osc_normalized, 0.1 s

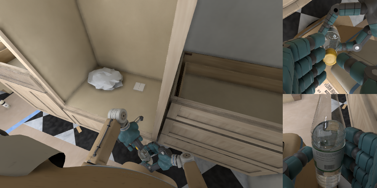R 273 50 13, -8 84 -53, 99 0 -15, 55, tips 0 -45 180, 43 36 183, 14 36 183, -14 36 183, -43 36 183. L 288 124 134, -14 -41 -90, -44 -79 43, 20, tips 0 27 180, 43 -19 183, 14 -19 183, -14 -20 183, -43 -19 183. Camera 93 26 906, 59 21 -78, 34 -94 0

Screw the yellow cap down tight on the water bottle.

[0.000, 0.000, 0.000, 0.000, 0.000, 0.000, 0.49, 0.000, 0.000, 0.000, 0.000, 0.000, 0.000, 0.000, 0.000, 0.000, 0.000, 0.000, 0.000, 0.000, 0.000, 0.000, -0.004, -0.004, 0.000, -0.034, -0.103, -0.220, 0.93, 0.000, 0.000, 0.000, 0.000, 0.000, 0.000, 0.000, 0.000, 0.000, 0.000, 0.000, 0.000, 0.000, 0.000, 0.000]
